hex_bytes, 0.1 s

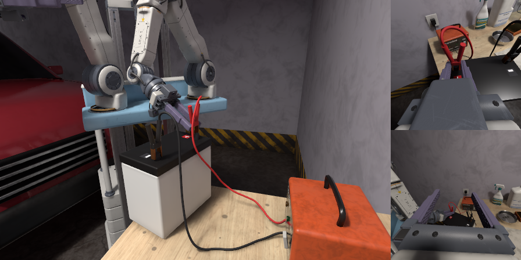R -257 -108 512, 100 7 -3, -4 24 -97, 80. L -13 182 582, 65 50 -56, -65 -1 -76, 24. Camera 411, -1 32 95, 100 3 0

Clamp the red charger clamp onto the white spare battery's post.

800800800800800800000804802817800800800FEA
